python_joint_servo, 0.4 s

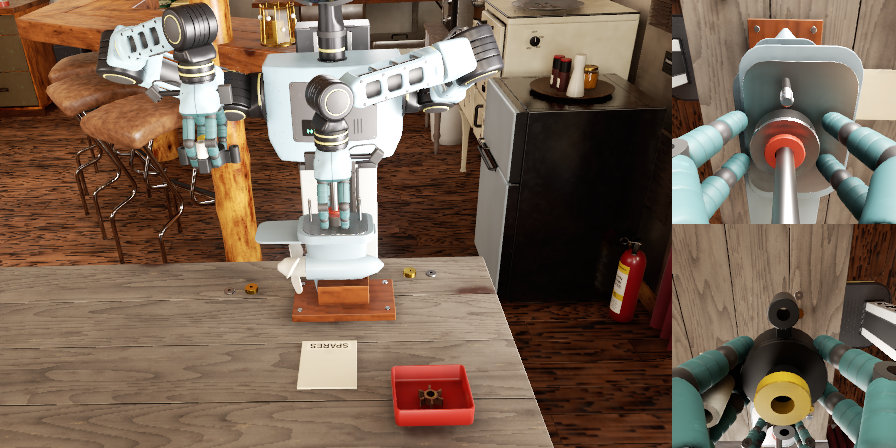R joints 131 47 -103 94 -61 105 49, 446 -219 326, 0 0 -100, -100 1 0, 41, tips 18 -29 131, 19 29 131, -19 28 130, -19 -28 130. L joints 120 13 -108 86 -60 83 66, 458 1 204, 0 0 -100, 100 -1 0, 53, tips 18 35 131, 19 -34 131, -19 -35 131, -19 34 130. Torso joints 654. Base. Camera 1439 31 714, -88 -3 -48, -1 100 -4
right.servo_j([2.292, 0.813, -1.804, 1.640, -1.060, 1.836, 0.847])
right.gripper.move(0.041)
right.move_thumb(0.018, -0.029, 0.131)
right.move_index(0.019, 0.029, 0.131)
right.move_middle(-0.019, 0.028, 0.130)
right.move_ring(-0.019, -0.028, 0.130)
left.servo_j([2.096, 0.219, -1.891, 1.495, -1.045, 1.440, 1.150])
left.gripper.move(0.053)
left.move_thumb(0.018, 0.035, 0.131)
left.move_index(0.019, -0.034, 0.131)
left.move_middle(-0.019, -0.035, 0.131)
left.move_ring(-0.019, 0.034, 0.130)
torso.move(0.654)
base.move(0.000, 0.000, 0.000)

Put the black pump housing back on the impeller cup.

right.servo_j([2.274, 0.707, -1.782, 1.613, -1.031, 1.804, 0.922])
right.gripper.move(0.026)
right.move_thumb(0.018, -0.015, 0.128)
right.move_index(0.022, 0.006, 0.124)
right.move_middle(-0.016, 0.005, 0.123)
right.move_ring(-0.016, -0.005, 0.123)
left.servo_j([2.154, 0.222, -1.841, 1.436, -0.995, 1.542, 1.118])
left.gripper.move(0.031)
left.move_thumb(0.019, 0.025, 0.129)
left.move_index(0.019, -0.018, 0.128)
left.move_middle(-0.019, -0.019, 0.128)
left.move_ring(-0.019, 0.018, 0.128)
